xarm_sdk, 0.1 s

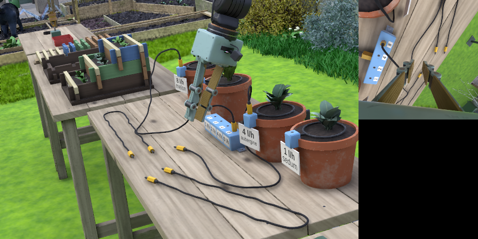R 910 126 134, 41 -5 -91, 86 36 37, 30. Base. Camera 1407 1618 686, -27 -90 -34, -94 32 -12
arm.set_servo_cartesian([910.0, 126.0, 133.6, 158.2, 11.1, 108.1])
arm.set_gripper_position(144)
base.move(0.0, 0.0, 0.0)

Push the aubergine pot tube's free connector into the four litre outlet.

arm.set_servo_cartesian([920.7, 118.5, 124.6, 162.4, 20.7, 110.3])
base.move(0.0, -0.2, 0.0)
